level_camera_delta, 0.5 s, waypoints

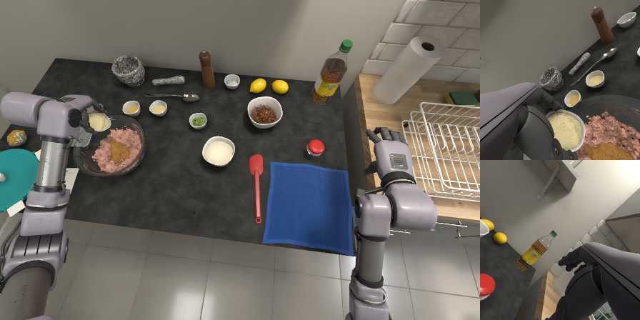R 381 543 267, 22 84 51, 5 -53 85, 96, tips 15 -12 123, 26 105 124, 5 106 125, -16 106 122, -40 102 103. L -478 577 398, -11 99 0, -1 0 -100, 65, tips 15 -10 124, 25 -93 128, 5 -87 125, -12 -43 55, -28 -40 51. Base. Head 7 66. Camera 758, 0 91 41, 100 0 0

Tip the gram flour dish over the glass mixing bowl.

R500500500500500500500t500500500r500500500 L512497500500500544485t501484499i500500500m500510498r500500500l500500500
